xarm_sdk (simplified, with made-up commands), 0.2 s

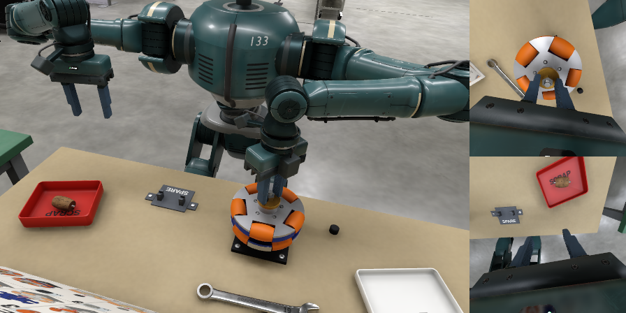R 326 -263 1021, 0 0 -100, 17 -99 0, 58. L 380 152 936, 0 0 -100, -76 66 0, 29. Base. Camera 837 174 1369, -78 -17 -61, -25 97 5
right.set_servo_cartesian([326.4, -262.6, 1020.7, -179.9, -0.1, 9.6])
right.set_gripper_position(446)
left.set_servo_cartesian([380.2, 152.3, 935.9, -179.8, 0.0, -131.0])
left.set_gripper_position(224)
base.move(0.0, 0.0, 0.0)

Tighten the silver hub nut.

right.set_servo_cartesian([326.5, -262.5, 1020.8, -179.9, -0.1, 9.6])
left.set_servo_cartesian([380.2, 152.3, 935.9, -179.8, 0.0, -121.0])
base.move(-0.1, 0.0, 0.0)
